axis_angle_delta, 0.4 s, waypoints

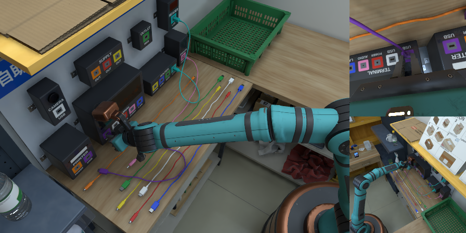R 1010 170 59, 80 -13 -59, 16 99 0, 16. Camera 551 615 906, 26 -57 -78, -91 -42 0

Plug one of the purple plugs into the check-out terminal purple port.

position: 1.0 -0.2 -0.1; rotation: -0.33 -0.93 -0.18 0.3; gripper: 0.0
